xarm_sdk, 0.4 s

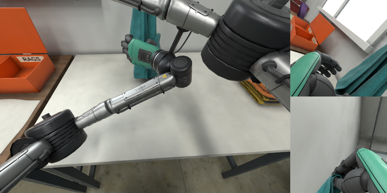R 655 -31 479, 65 -74 -14, 9 -11 99, 0, tips 16 39 125, 21 53 126, 4 49 126, -13 47 121, -27 49 110. L 618 -21 231, 98 -4 -17, -6 -99 -13, 51, tips 15 -14 124, 21 -80 126, 4 -81 125, -13 -81 121, -28 -82 109. Base. Head -4 36. Camera 176 -6 422, 67 -6 -74, -7 -100 1
right.set_servo_cartesian([654.9, -31.5, 479.3, 98.1, -0.4, 41.3])
right.set_gripper_position(0)
right.move_thumb(16.0, 39.2, 124.9)
right.move_index(21.5, 53.1, 126.4)
right.move_middle(4.1, 48.9, 126.0)
right.move_ring(-12.8, 46.8, 121.4)
right.move_little(-27.1, 48.8, 109.6)
left.set_servo_cartesian([617.7, -20.6, 231.2, -142.6, -77.5, -40.2])
left.set_gripper_position(455)
left.move_thumb(15.2, -13.8, 124.2)
left.move_index(20.9, -79.9, 125.5)
left.move_middle(3.7, -80.6, 125.4)
left.move_ring(-12.8, -80.6, 121.4)
left.move_little(-27.6, -82.4, 109.3)
base.move(0.0, 0.0, 0.0)
head.move(-3.9, 36.1)

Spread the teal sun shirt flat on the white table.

right.set_servo_cartesian([654.5, -31.4, 479.6, 98.1, -0.5, 41.3])
right.move_thumb(17.4, 64.4, 114.2)
right.move_index(19.7, 37.3, 120.0)
right.move_middle(4.8, 42.9, 122.5)
right.move_little(-27.0, 48.7, 109.6)
left.set_servo_cartesian([623.8, -24.0, 231.2, -142.6, -77.5, -40.2])
left.set_gripper_position(458)
left.move_thumb(15.2, -13.6, 124.2)
left.move_index(20.8, -80.1, 125.5)
left.move_middle(3.7, -80.7, 125.4)
left.move_little(-27.7, -82.5, 109.3)
base.move(-0.1, 0.2, 0.0)
